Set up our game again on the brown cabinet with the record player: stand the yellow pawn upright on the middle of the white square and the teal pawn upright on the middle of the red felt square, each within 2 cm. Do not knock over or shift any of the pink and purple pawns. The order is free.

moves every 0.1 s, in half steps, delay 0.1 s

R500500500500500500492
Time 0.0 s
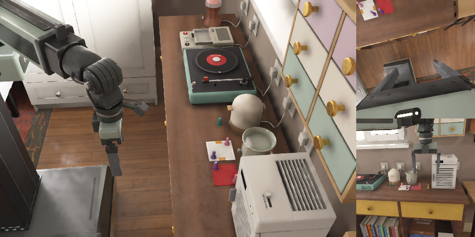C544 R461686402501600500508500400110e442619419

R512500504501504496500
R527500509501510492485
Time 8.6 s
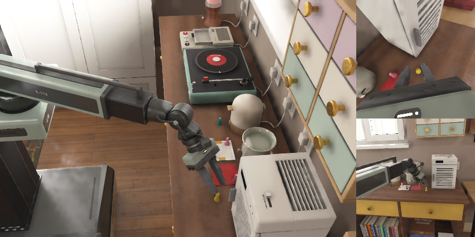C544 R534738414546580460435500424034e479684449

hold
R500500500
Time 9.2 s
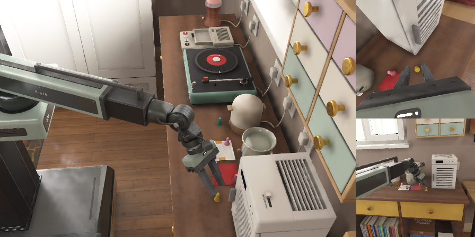C544 R533740413543583464435500424034e480684447

R503532494517500521500
R503530496517500521500
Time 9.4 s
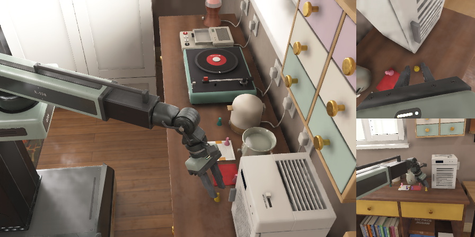C544 R533743413537588469435500424034e484684444

R500524498517500519500
R500518500514500514500
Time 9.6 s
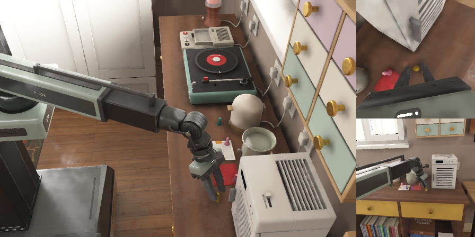C544 R534746413530592474435500424034e489684440

R500510500509500510500
R500506502503500507500
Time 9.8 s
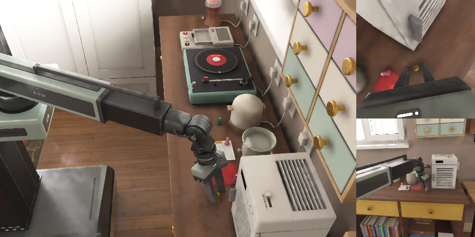C544 R534748412526594479435500424034e493684437

R500502502502500502500
hold
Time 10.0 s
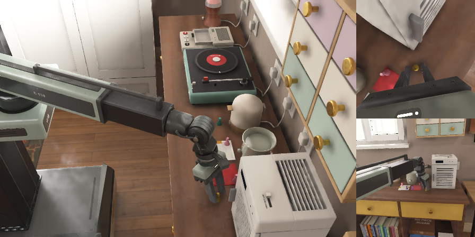C544 R534748413524595480435500424034e494684436

hold
R500500500500500500466
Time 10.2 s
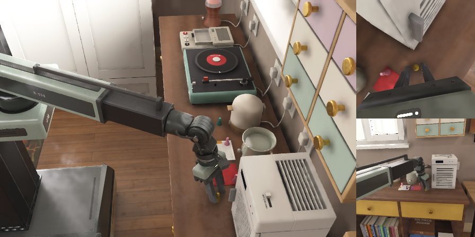C544 R534748413524595480435500424034e494684436

hold
hold
hold
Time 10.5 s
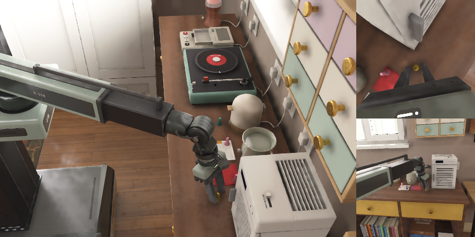C544 R534748413524595480435500424012e494684436

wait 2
R500498500
R500494500495500495500
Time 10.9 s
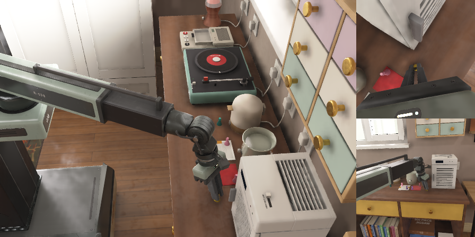C544 R534748413524595480435500424011e494684436

R500488498490500488500
R500480498485500481500
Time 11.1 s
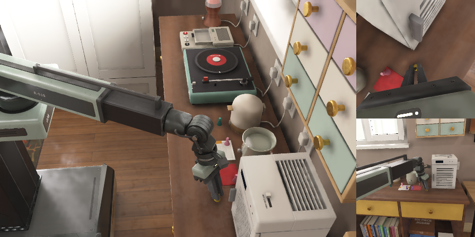C544 R534747413526594478435500424011e493684436

R502470500482500477500
R502462502478500474500
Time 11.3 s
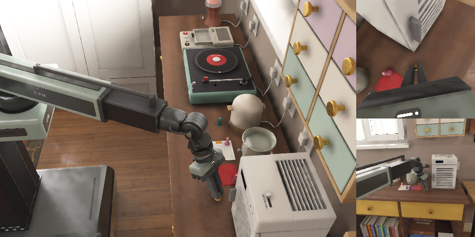C544 R534745412533590472435500424011e489684439

R502456511476500474500
R505456531478500474500
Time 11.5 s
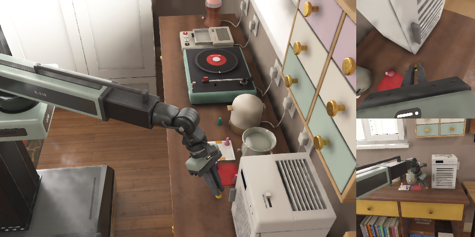C544 R534740413543582463435500424011e481684447

R507458556481500479500
R510474577488500486500
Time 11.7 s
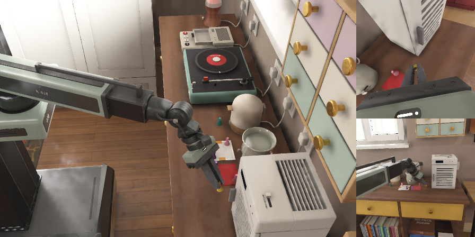C544 R534736417549577459435500424011e479684450

R511490591
R513498595
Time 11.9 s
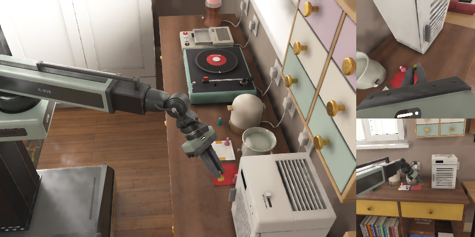C544 R536734426552574456435500424011e477684460

R512500597
R512500597
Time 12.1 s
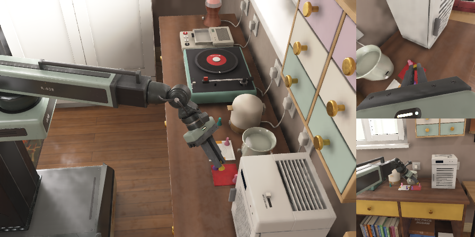C544 R537734437552573456435500424011e477684469

R512502597
R513510595505500505500
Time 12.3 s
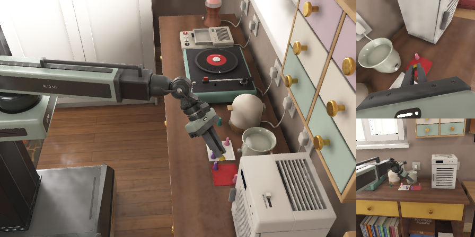C544 R538734448552573456435500424011e478684478

R510520587509500510500
R506530560514500514500
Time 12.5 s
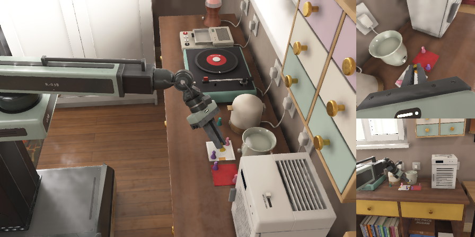C544 R540735458550575457435500424011e480684486

R503534529517500519500
R501530508515498517500
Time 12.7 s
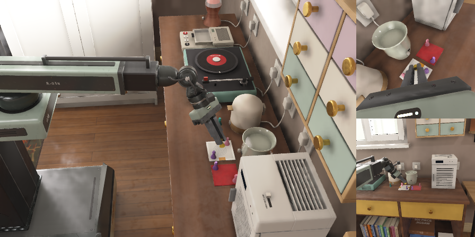C544 R540738463546580461435500424011e483684490

R500520502510498512500
R498510500507500507500
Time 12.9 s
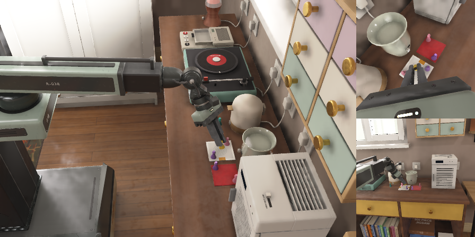C544 R540741464541584465435500424011e487684488

hold
hold
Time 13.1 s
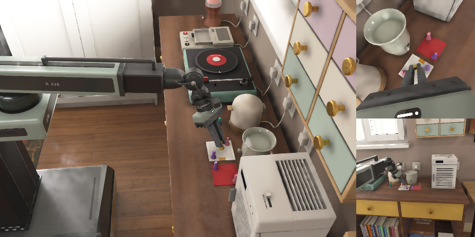C544 R540742464539586467435500424011e488684487

hold
R501508504505500507500
R501518508510500512500
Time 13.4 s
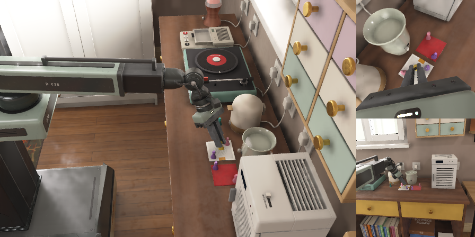C544 R540742464539586467435500424011e488684487

R501522506513500516500
R499520504513500516500
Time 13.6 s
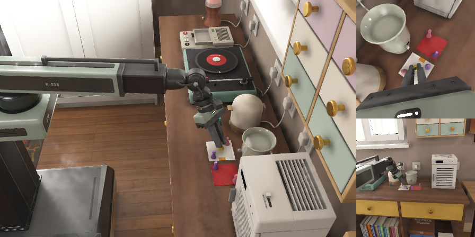C544 R540744465535589470435500424011e491684486

R500516502512500514500
R498510500509500510511
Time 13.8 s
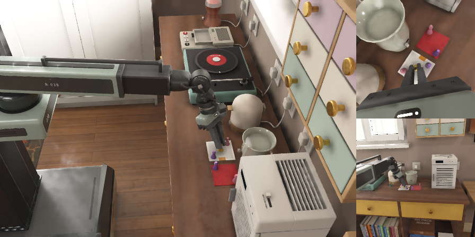C544 R540747465529593475435500424011e496684483

hold
hold
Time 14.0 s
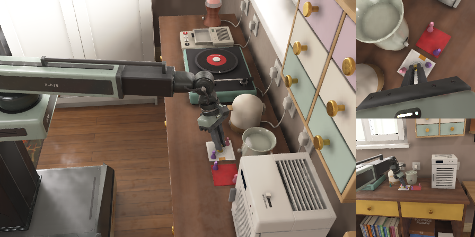C544 R540747465527594478435500424011e497684482

hold
hold
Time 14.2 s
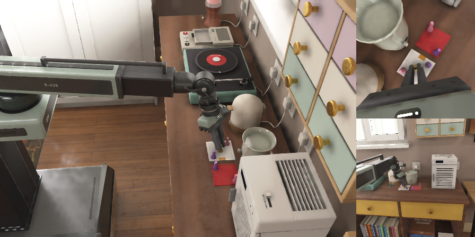C544 R540747465526594478435500424011e497684482

hold
hold
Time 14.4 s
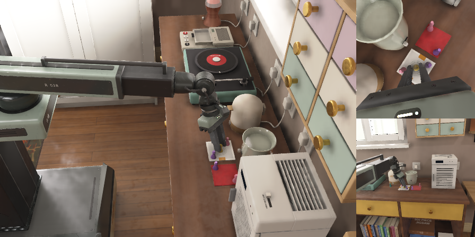C544 R540747465526594478435500424022e497684482

hold
R500492500495500493500
R500484500488500486500
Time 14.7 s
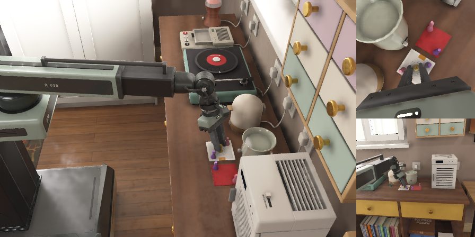C544 R540747465526594478435500424022e497684482

R500472500481500479500
R501462504478498474500
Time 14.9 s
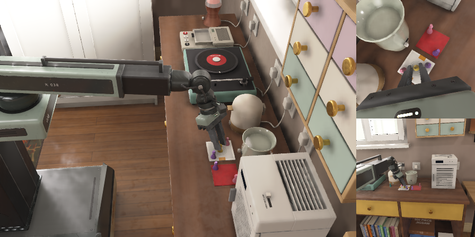C544 R540745465532591473435500424022e494684484

R501458529478494474500
R503462557482488477512
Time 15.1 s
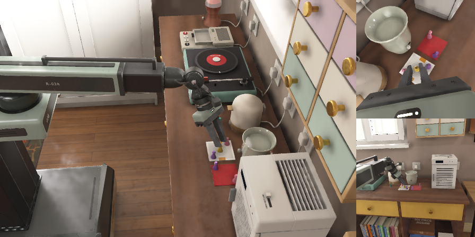C544 R540740468543583465437500423022e486684491

R504476584490482486500
R506492600497478495500
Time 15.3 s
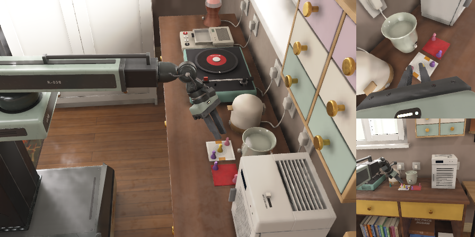C544 R540737474549579463440500420022e483684495

R506498608500476500500
R505502606502478500500
